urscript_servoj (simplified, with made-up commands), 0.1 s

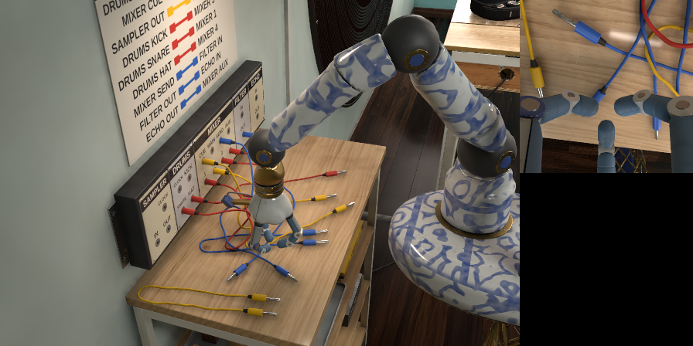R joints -47 33 -25 107 18 44 121, 454 205 66, 0 -1 -100, -32 -95 1, 20, tips 0 -18 133, 15 9 133, -16 9 133. Torso joints 582. Base. Camera 90 1079 896, 33 -76 -56, -93 -37 -5
servoj([-0.8209, 0.5712, -0.4294, 1.8755, 0.3219, 0.7704, 2.1135])
rq_move(220)
set_thumb([0.000, -0.018, 0.133])
set_index([0.015, 0.009, 0.133])
set_middle([-0.016, 0.009, 0.133])
set_torso([0.582])
set_base([0.000, 0.000, 0.0000])

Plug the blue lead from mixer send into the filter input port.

servoj([-0.7693, 0.6415, -0.3802, 1.8954, 0.3626, 0.6709, 2.0328])
set_index([0.016, 0.009, 0.133])
set_middle([-0.015, 0.009, 0.132])
